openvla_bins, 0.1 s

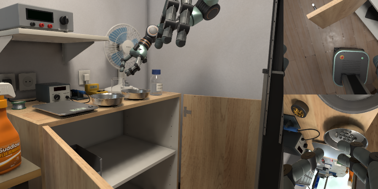R -78 -114 1106, -55 80 -23, 76 37 -54, 20, tips 0 -19 146, 12 18 147, -12 18 147. L 45 -103 437, -22 97 13, -9 -16 98, 126, tips 0 75 145, 12 -74 147, -12 -74 147. Camera 1005, 1 -99 -16

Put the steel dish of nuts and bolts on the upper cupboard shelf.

129 134 120 139 121 134 40 128 128 128 128 128 128 128 128 128 128 128 128 128 128 128 255 128 128 128 128 128 128 128 128 128
